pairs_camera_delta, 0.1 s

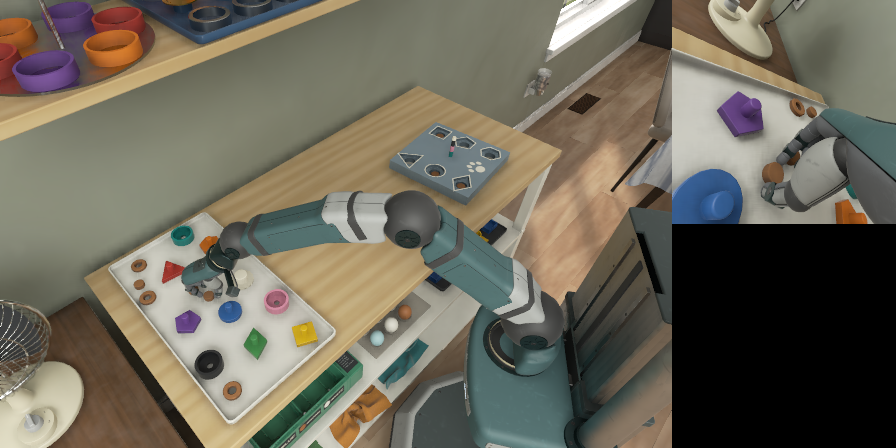R -306 165 1066, 2 60 80, -100 -4 6, 15, tips 15 26 125, 16 67 126, 6 43 74. Base. Camera 898, -2 -69 -72

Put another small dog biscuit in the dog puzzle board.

position x=+0 y=+0 z=+0 grip=-7 thumb thumb_x=+0 thumb_y=+5 thumb_z=+0 index index_x=+0 index_y=-6 index_z=+0 middle middle_x=+0 middle_y=+0 middle_z=+0 | base forward=+0 left=+0 turn_left=+0.0
